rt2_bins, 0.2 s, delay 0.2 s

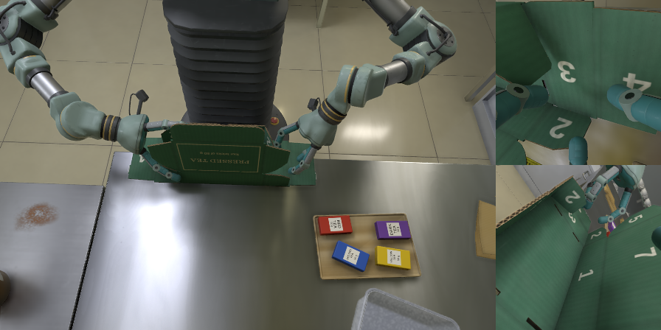R 461 -82 84, 3 96 -28, 87 11 48, 142, tips 0 -88 143, 66 38 148, -71 45 144. L 470 185 46, 29 -44 -85, -40 75 -52, 57, tips 0 36 147, 31 -20 147, -31 -18 147. Base. Camera 867 74 789, -45 0 -89, -4 100 2

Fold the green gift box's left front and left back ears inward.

0 128 127 128 128 128 128 0 128 127 128 130 129 128 125 129 128 129 122 123 127 128 110 152 128 128 128 128 128 128 128 128 128 128 128 128
